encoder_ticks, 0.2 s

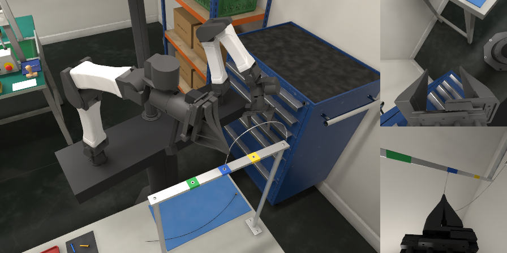R joints 22 9 68 19 94 -9, 555 -119 505, 94 31 -10, -33 93 -16, 0. L joints -25 -18 155 19 71 101, 325 317 112, 49 -13 -86, -76 -56 -35, 75. Camera 817 -398 951, -57 41 -71, 58 81 0
2297,2154,2817,2259,3112,1947,0,1764,1839,3814,2263,2857,3201,75

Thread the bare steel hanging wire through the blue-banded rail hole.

2297,2154,2828,2259,3112,1947,0,1764,1839,3814,2263,2857,3201,75
